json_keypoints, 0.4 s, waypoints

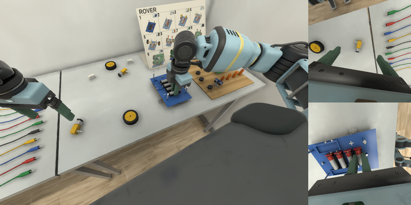R 481 -282 803, 1 0 -100, -100 6 -1, 13. L 513 165 889, 0 0 -100, 51 86 0, 110. Base. Camera 209 -34 1198, 52 -27 -81, -46 -89 0
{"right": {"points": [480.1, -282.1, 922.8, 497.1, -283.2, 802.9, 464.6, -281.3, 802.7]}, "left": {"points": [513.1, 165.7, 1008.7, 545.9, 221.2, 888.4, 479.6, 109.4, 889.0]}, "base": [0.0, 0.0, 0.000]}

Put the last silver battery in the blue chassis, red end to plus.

{"right": {"points": [480.3, -281.3, 923.0, 504.2, -283.7, 803.0, 456.7, -280.9, 802.9]}, "left": {"points": [513.5, 165.5, 1009.0, 546.2, 221.0, 888.6, 479.9, 109.2, 889.3]}}
